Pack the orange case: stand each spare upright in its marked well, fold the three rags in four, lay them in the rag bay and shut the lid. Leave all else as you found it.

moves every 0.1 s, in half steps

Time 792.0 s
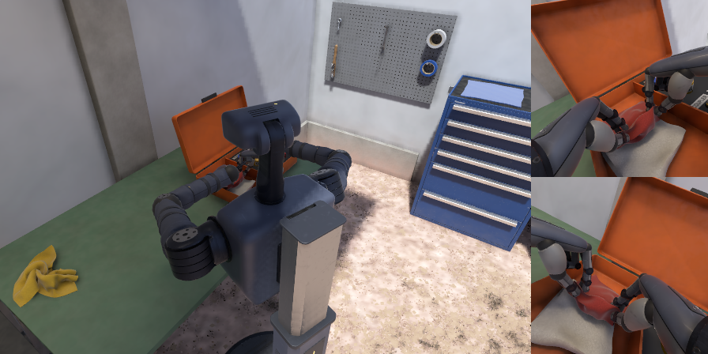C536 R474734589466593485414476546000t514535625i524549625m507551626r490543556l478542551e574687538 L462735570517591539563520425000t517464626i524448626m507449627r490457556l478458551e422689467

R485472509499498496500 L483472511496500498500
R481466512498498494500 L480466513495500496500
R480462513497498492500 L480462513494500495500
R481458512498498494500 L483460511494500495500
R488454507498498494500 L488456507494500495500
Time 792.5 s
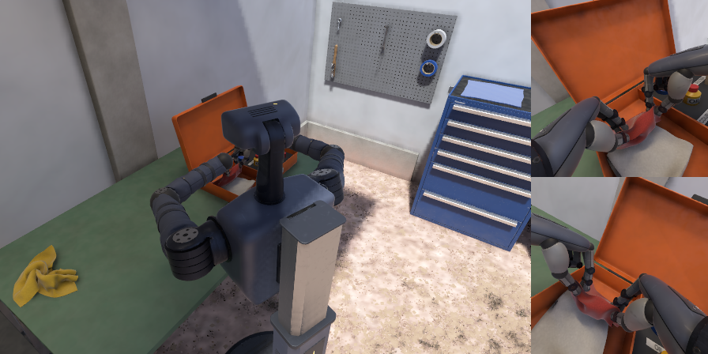C536 R469725592472594483412481544000t514535625i524549625m507551626r490543556l478542551e567684541 L457725573521592534564514424000t517464626i524448626m507449627r490457556l478458551e421683468

R495450504498498494500 L494452502495500496500e495466506
R500450500497498492500 L499450498495500496500e495462506
R505450496497498492500 L503450498495500496500e496460505
R511454491498498494500 L511456491494500495500e496456505
R522462486498498494500 L522462486495500496500e497462502
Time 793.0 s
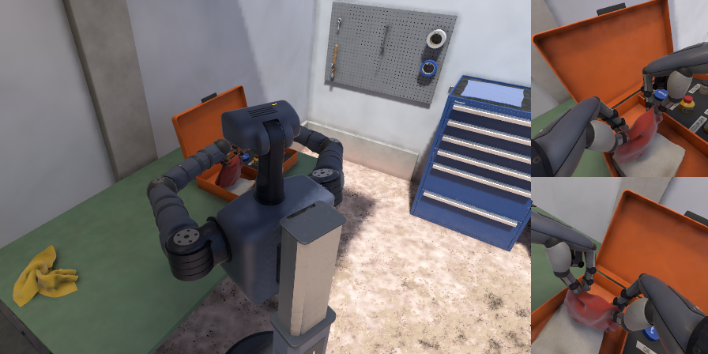C536 R471713591478596481411488543000t514535625i524549625m507551626r490543556l478542551e566677543 L458713572524592529564507424000t517464626i524448626m507449627r490457556l478458551e420673469

R531472481e528482496 L531472478496500498500
R536480475498498497500e537484492 L536482475496500498500
R538488474498498497500e540486490 L538490474496500498500
R535498476498498497500 L535498476495500496500
R522512486496498495500 L522512486
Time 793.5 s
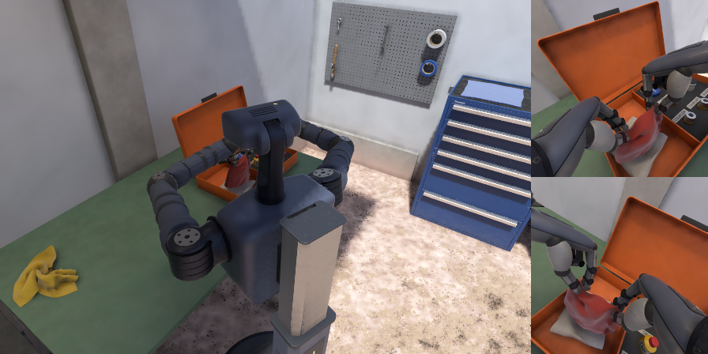C536 R480709584481596479410492542000t514535625i524549625m507551626r490543556l478542551e575674540 L467710566527593526565503424000t517464626i524448626m507449627r490457556l478458551e420670470

R509528495496498495500 L508528494496500495500
R495532504 L495534504
R486532508498500497500 L486532508496500498500
R481526512 L481528512
R478522514 L478522514
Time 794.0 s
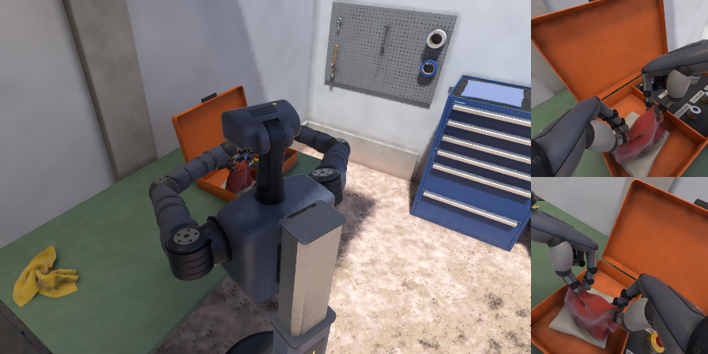C536 R478717586484596476409495542000t514535625i524549625m507551626r490543556l478542551e572677541 L465718568528593524565500424000t517464626i524448626m507449627r490457556l478458551e421674470

R475518517 L474520515
R473518518 L474518515
R475518517 L472518516
R475518517 L475518517
R475518517 L475518517
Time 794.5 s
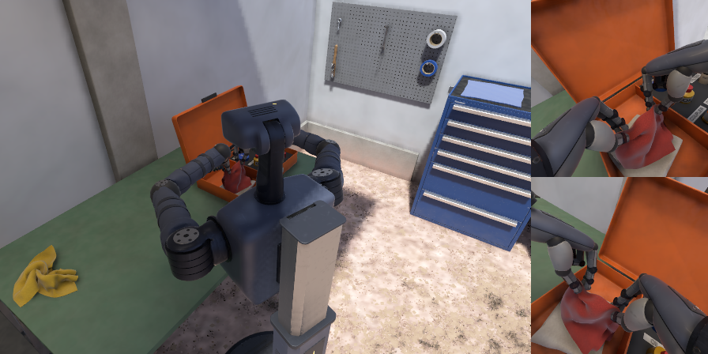C536 R471722591484596476409495542000t514535625i524549625m507551626r490543556l478542551e563679543 L458723572528593524565500424000t517464626i524448626m507449627r490457556l478458551e422677470

R473516518 L474518515
R473516518 L472518516
R473516518502500499500 L472518516
R475518517 L473518518
R475518517 L475518517
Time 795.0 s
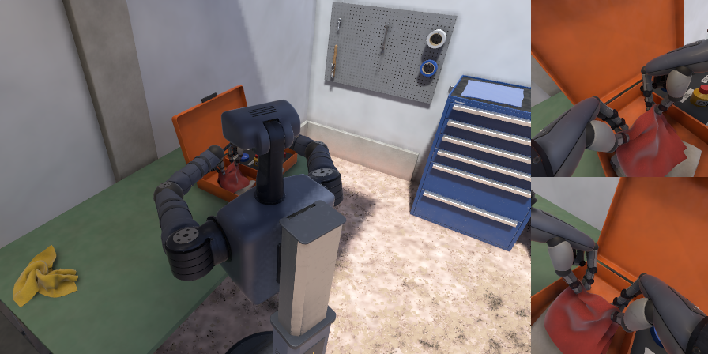C536 R464727595485596477409495542000t514535625i524549625m507551626r490543556l478542551e552681544 L451728577529593524565500424000t517464626i524448626m507449627r490457556l478458551e424679470

R477516515 L477518515
R478516514 L477516513
R478516514 L477516513
R478516514 L478518514
R478516514 L480518513
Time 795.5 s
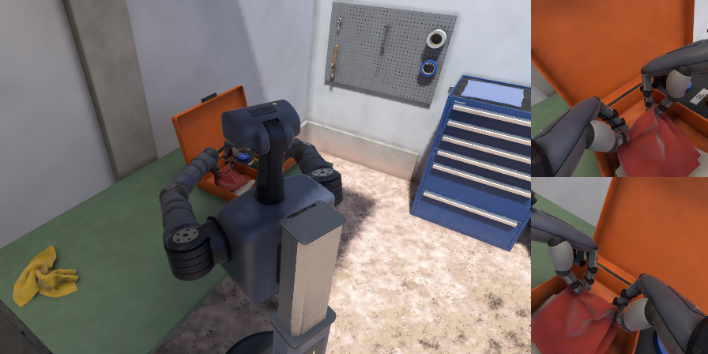C536 R458732599485596477409496542000t514535625i524549625m507551626r490543556l478542551e541683543 L445733581529593524565500424000t517464626i524448626m507449627r490457556l478458551e428681472

R480516513 L480518513
R484514512 L483514511
R489510509 L488510507
hold
hold
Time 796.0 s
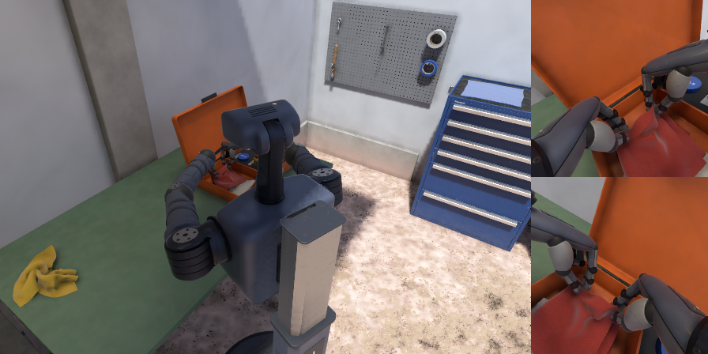C536 R454735601484596477409495542000t514535625i524549625m507551626r490543556l478542551e532683542 L442736583529593524565500424000t517464626i524448626m507449627r490457556l478458551e432682473

hold
hold
hold
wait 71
L502500499505500504500t499485495i499505498m498507496
L506502498510500507500t499494497i500498499m499499497r500500503l500500502
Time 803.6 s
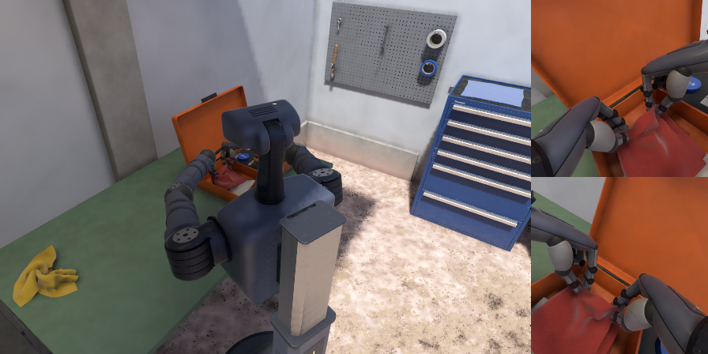C536 R455735601484596477409495542000t514535625i524549625m507551626r490543556l478542551e532683542 L442735583527593526565502424001t516464626i524448626m507449627r490457556l478458551e431682472

L506502498512502509500t499504498i500489500m500488498r500502508l501503505e478502491
L500498500513502510500t499509499i500487500m500486499r500502506l501502507
L497496502511500511500t499511500i500488500m500487500
L497498502510500510500t499506500i500495500m500494500r500500502l500500504
L498498504512500509500t500502500r500500502l500500502
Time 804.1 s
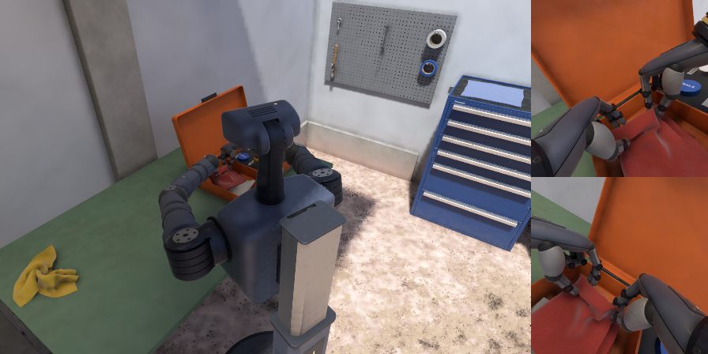C536 R455735601485596477409495542000t514535625i524549625m507551626r490543556l478542551e532683542 L442735584519592535563516424025t515473624i524433625m506433626r490459563l479461559e427683471

L497498502512500509500r500500502
L498498501512500509500r500500502
L498498501512500509500
hold
L500498500
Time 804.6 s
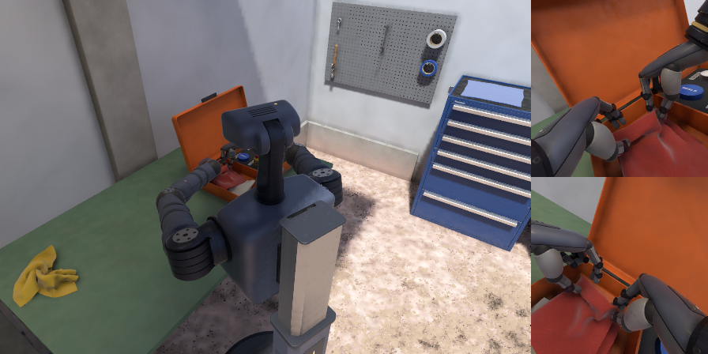C536 R455735601485596477409495542000t514535625i524549625m507551626r490543556l478542551e532683542 L441735585513589544562527426025t515473624i524434625m507433625r490459566l478461560e425685470

hold
Lr500501500
hold
L500498500
R498500501501500502500 L499490496
R498500501502502503500 L498480491502500499500
R498502501505504504500 L496470485
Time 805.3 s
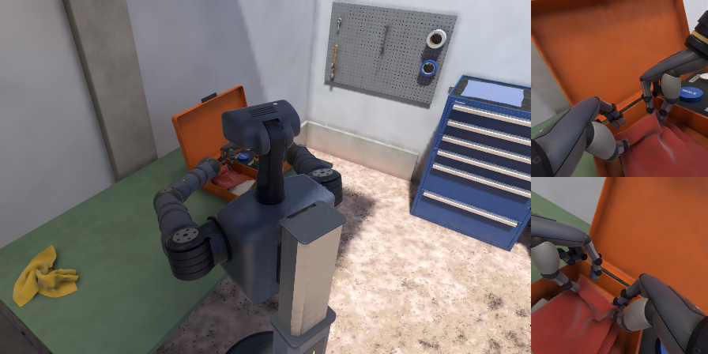C536 R454735602483596478410494542000t514535625i524549625m507551626r490543556l478542551e533684542 L441732583513589544562528427025t515473624i524434625m507433625r490460566l478461560e423684469

R500502500508504504500 L495462481503502498500e462478486
R497504500509504505500e530504502 L493460475502504496500
R497506500509504508500 L487464470501506494500
R497508500510506510500 L483470465501510492500
R497510500513506510500 L481474462500514490500
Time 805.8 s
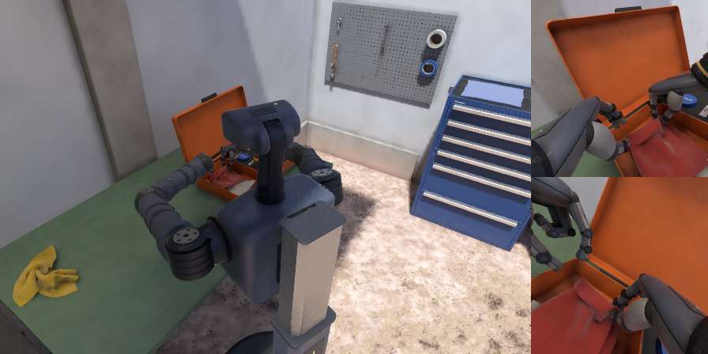C536 R453737602476596488412484545000t514535625i524549625m507551626r490543556l478542551e541686542 L438723576520587545559526424025t515473624i524434625m507433625r490460566l478461560e411680463

R498510501514506512500 L481476459500516490500
R497508500513506513500 L481476459500514490500
R498510501511506511500 L481478459500514490500
R497510500513506510500 L481482459500516493500e455478461
R497510500513506510500 L483486458498516494500e458480459
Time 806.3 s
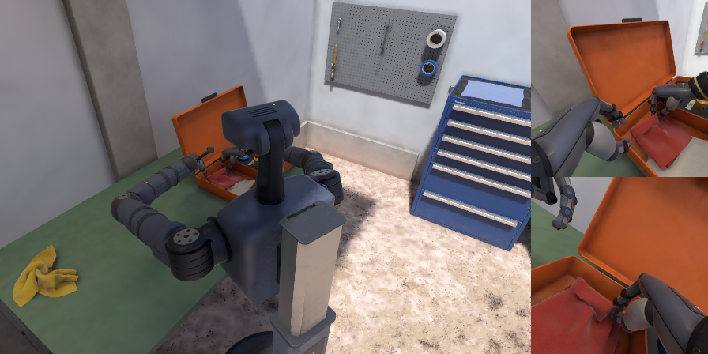C536 R452739603466594501417470547000t514535625i524549625m507551626r490543556l478542551e548691541 L434717565532585541550522416025t515473624i524434625m507433625r490460566l478461560e397676452

R499508498513504510500 L486488455498516497500e462480461
R500508500512504509500 L487492454498518497500
R499508498510504510500 L486494453499518498500
R496508498510502510500 L486494453497518500500
R497510500512504509500 L487494454497518500500
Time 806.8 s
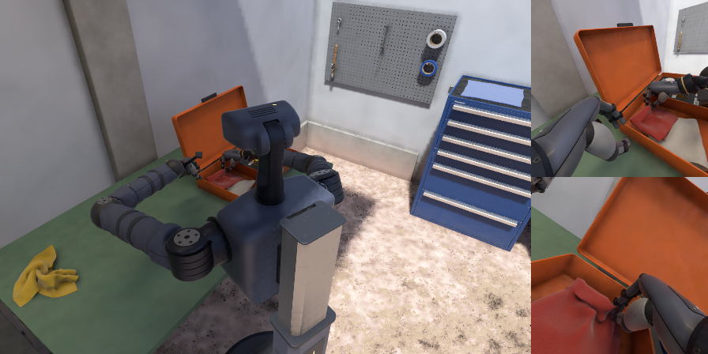C536 R451741603458590512422458546000t514535625i524549625m507551627r490543556l478542551e552695540 L431715552540585534536520409025t515473624i524434625m507433625r490460566l478461560e388672441

R497508500510504507500 L490494460496516498500
R500508500508502507500 L492498466496512498500
R500506500506502505500 L493496475499510498500
L497498482500508500500
L498500491
